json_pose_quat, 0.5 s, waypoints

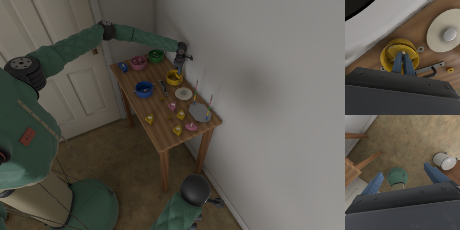R 761 -307 326, 0 0 -100, 0 -100 0, 110. L 825 750 91, 0 0 -100, -36 -93 0, 7. Base. Camera 672 -508 1129, 5 63 -78, 100 -6 2
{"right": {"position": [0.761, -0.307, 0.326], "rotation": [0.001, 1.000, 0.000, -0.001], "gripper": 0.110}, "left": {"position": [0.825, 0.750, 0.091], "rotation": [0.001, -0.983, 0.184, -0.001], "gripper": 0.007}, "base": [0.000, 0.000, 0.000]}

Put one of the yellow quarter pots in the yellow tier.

{"right": {"position": [0.760, -0.307, 0.326]}, "left": {"position": [0.826, 0.750, 0.055], "rotation": [0.001, -0.983, 0.184, -0.002], "gripper": 0.000}}
